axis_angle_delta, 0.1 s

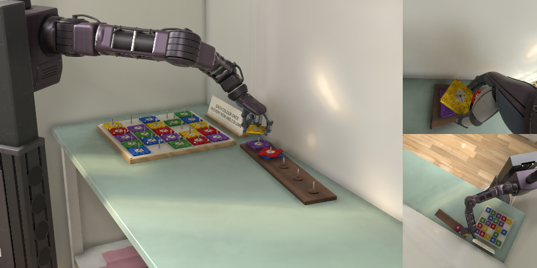R 376 -581 71, 0 0 -100, 9 -100 0, 55, tips 13 6 104, 20 73 105, 5 74 105, -9 35 50, -18 34 45. Base. Camera -1325 -1217 717, 85 41 -34, 43 -90 -1

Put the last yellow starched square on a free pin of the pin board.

position: 0.4 1.5 0.8; rotation: 0.01 0.00 1.00 8.0; gripper: 4.0; thumb: 0.0 0.6 0.0; index: 0.0 -0.3 0.0; middle: 0.0 -0.3 0.0; ring: 0.0 0.0 0.0; little: 0.0 0.0 0.0
